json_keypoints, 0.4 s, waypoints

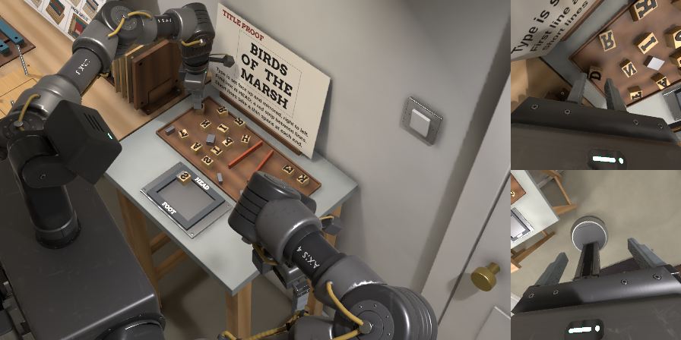R 344 -177 1259, 0 0 -100, 0 -100 0, 110. L 570 565 905, 0 0 -100, -61 -80 0, 34. Camera -18 -676 2347, 33 52 -79, 86 -51 1
{"right": {"points": [343.6, -177.5, 1379.3, 343.7, -112.3, 1259.4, 343.8, -242.3, 1259.2]}, "left": {"points": [569.4, 566.0, 1024.9, 553.5, 544.1, 904.9, 586.1, 586.9, 904.9]}}

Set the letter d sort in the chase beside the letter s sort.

{"right": {"points": [343.3, -177.7, 1379.4, 343.5, -112.4, 1259.6, 343.4, -242.4, 1259.3]}, "left": {"points": [570.3, 567.0, 1000.9, 554.4, 545.2, 881.0, 587.0, 588.0, 880.9]}}
